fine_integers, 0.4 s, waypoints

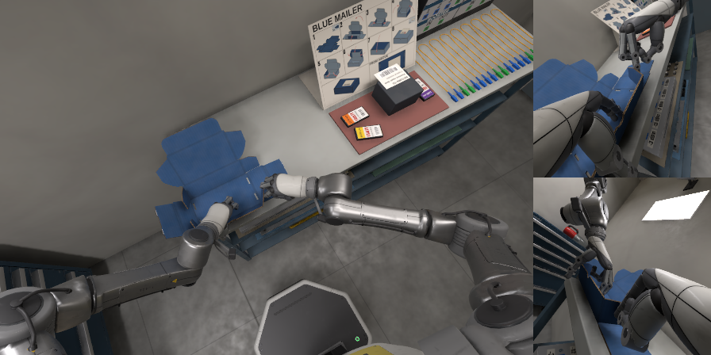R 551 -91 931, 37 50 -78, 48 62 62, 0, tips 22 47 87, 19 48 133, 6 47 80, -11 43 71. L 536 56 896, 2 -1 -100, -76 64 -2, 88, tips 10 2 134, 25 -103 136, 7 -102 134, -11 -44 72. Base. Camera 279 -17 1786, 35 -11 -93, -46 -88 -7
55122,-9062,93120,8908,26429,9199,0,2244,4732,8672,1912,4840,13337,644,4725,8033,-1064,4297,7148,53584,5614,89644,-13215,28393,-252,8828,1003,186,13360,2507,-10331,13552,650,-10193,13401,-1051,-4363,7156,0,0,0

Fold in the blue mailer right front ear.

56053,-3961,92622,8937,26400,9197,0,2274,4732,8672,1880,5125,13398,640,4657,8069,-1066,4297,7138,53467,5796,89081,-13282,28516,34,9036,1040,172,13353,2607,-10431,13552,660,-10463,13603,-1050,-4361,7080,8,6,3
